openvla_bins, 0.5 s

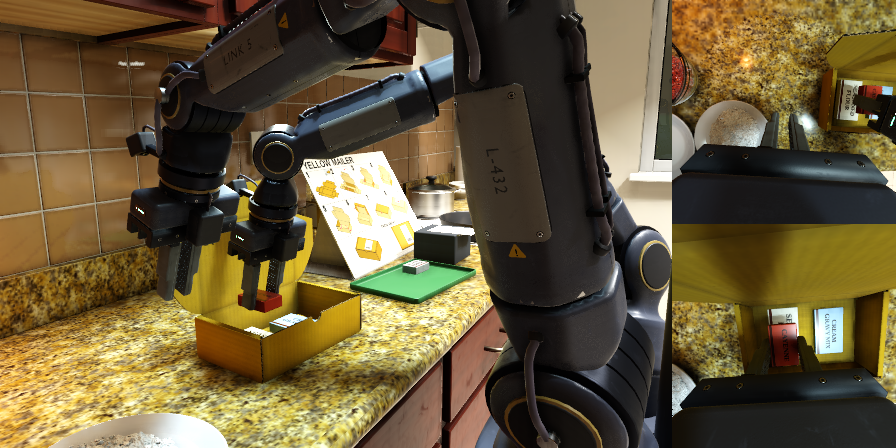R -113 109 783, -17 93 33, 62 -16 77, 37. L -189 72 608, -25 89 39, 63 -16 76, 13. Base. Camera 341, -2 -98 -19

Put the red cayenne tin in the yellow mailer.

128 160 134 127 128 128 121 128 128 128 128 128 128 31 128 128 128
